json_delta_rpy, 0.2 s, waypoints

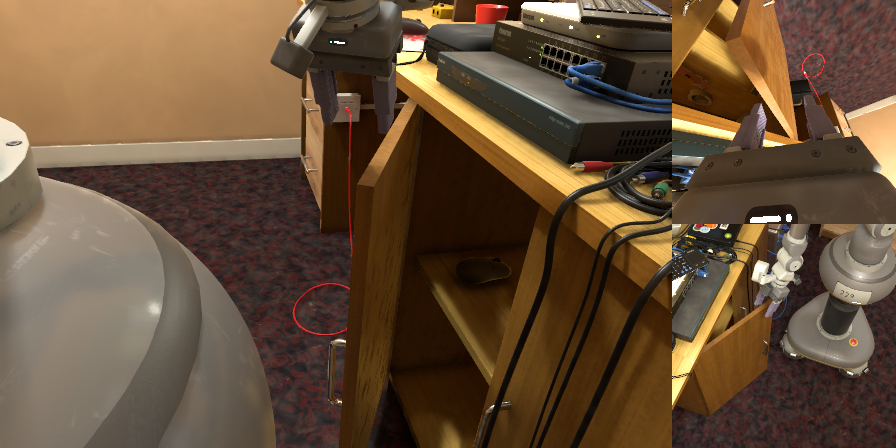R 365 -302 762, 36 -25 -90, 55 83 -1, 55. Camera -159 -157 929, 84 -20 -50, -21 -98 4

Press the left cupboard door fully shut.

{"arm": {"position": {"x": -11.9, "y": -25.7, "z": -30.4}, "rotation": {"roll": 0.1, "pitch": -1.0, "yaw": 5.5}}}
